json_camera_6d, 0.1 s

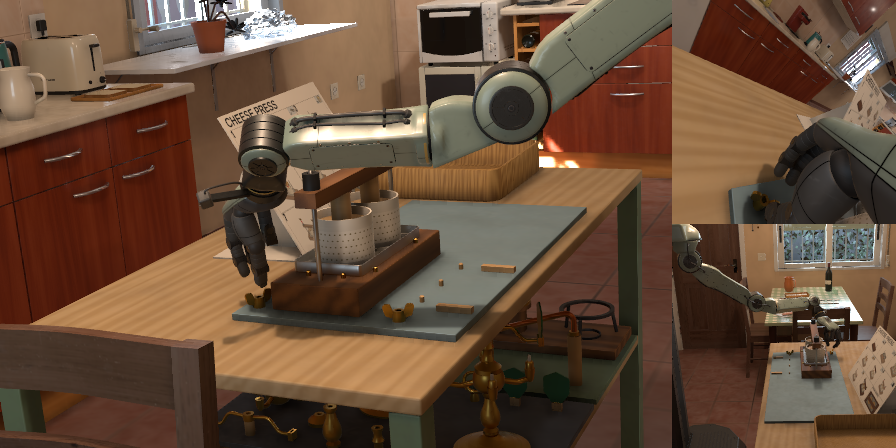R -126 71 1739, 15 92 37, -36 -29 89, 32, tips 19 30 148, 30 81 150, 8 82 150, -13 48 79. Base. Camera 574, -8 -96 -25
{"arm": {"position": [-0.126, 0.071, 1.739], "rotation": [-0.921, 0.263, -0.287, -0.360, -0.294, 0.885], "gripper": 0.032, "thumb": [0.019, 0.030, 0.148], "index": [0.030, 0.081, 0.150], "middle": [0.008, 0.082, 0.150], "ring": [-0.013, 0.048, 0.079]}, "base": [0.000, 0.000, 0.000]}

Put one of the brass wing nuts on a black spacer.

{"arm": {"position": [-0.123, 0.092, 1.746], "rotation": [-0.921, 0.263, -0.288, -0.360, -0.293, 0.886], "gripper": 0.033, "thumb": [0.020, 0.030, 0.148], "index": [0.030, 0.081, 0.150], "middle": [0.008, 0.082, 0.150], "ring": [-0.013, 0.048, 0.079]}, "base": [0.000, 0.000, 0.000]}
